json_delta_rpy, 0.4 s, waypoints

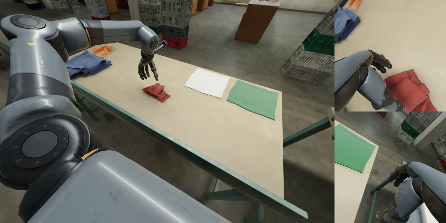R 529 -365 1000, 0 0 -100, 94 -33 0, 70, tips 17 4 123, 27 90 125, 6 90 124, -16 90 121. L 586 392 905, -8 -29 -95, -27 -91 30, 83, tips 17 3 124, 28 -96 124, 6 -97 125, -17 -97 121. Base. Head 28 52. Camera 117 35 1309, 54 29 -79, 47 -88 0

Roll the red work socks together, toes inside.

{"right": {"position": {"x": -0.1, "y": 0.3, "z": 0.2}, "thumb": {"thumb_x": 0.1, "thumb_y": 0.0, "thumb_z": 0.0}, "index": {"index_x": -0.3, "index_y": 0.5, "index_z": -0.1}, "middle": {"middle_x": 0.0, "middle_y": 0.2, "middle_z": 0.0}, "ring": {"ring_x": 0.2, "ring_y": 0.2, "ring_z": 0.0}}, "left": {"position": {"x": -0.2, "y": -5.5, "z": -19.8}, "rotation": {"roll": -3.0, "pitch": 0.6, "yaw": 1.8}, "grip": 0.62, "thumb": {"thumb_x": 0.0, "thumb_y": -10.6, "thumb_z": 0.1}, "index": {"index_x": -1.8, "index_y": 13.3, "index_z": 0.0}, "middle": {"middle_x": 0.0, "middle_y": 11.9, "middle_z": 0.0}, "ring": {"ring_x": 0.6, "ring_y": 10.3, "ring_z": 0.0}}, "head": {"pan": -0.1, "tilt": 0.0}}
